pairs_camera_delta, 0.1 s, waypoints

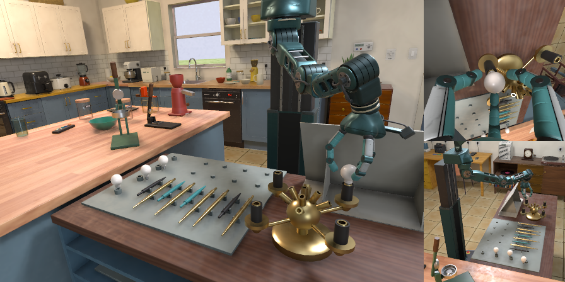R 348 74 688, -18 96 20, -88 -7 -47, 53, tips 0 -34 152, 30 17 152, -30 17 153. Base. Camera 481, -6 -95 -31

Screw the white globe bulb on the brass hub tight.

position x=-1 y=+1 z=-1 rotation rx=+0.1 ry=+0.2 rz=+0.2 grip=-16 thumb thumb_x=+0 thumb_y=+9 thumb_z=+0 index index_x=-6 index_y=-3 index_z=+0 middle middle_x=+8 middle_y=-5 middle_z=+0 | base forward=+0 left=+0 turn_left=+0.0
